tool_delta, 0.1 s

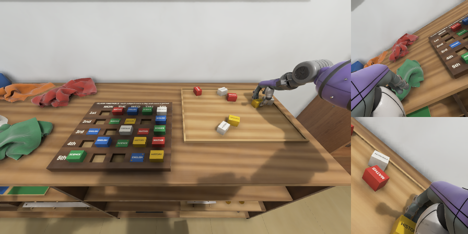R 399 371 486, 0 100 0, -14 0 99, 25, tips 15 27 124, 24 66 126, 6 67 125, -10 40 62. L -499 215 17, 0 100 0, 18 0 -98, 96, tips 15 12 123, 21 -106 124, 4 -106 125, -13 -107 122. Base. Head -10 44. Camera 1208, 0 70 72, 100 0 0

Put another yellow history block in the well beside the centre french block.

R501500477500500500485t502515496i499491498m500494498r500500498 Li500500500 B500500500
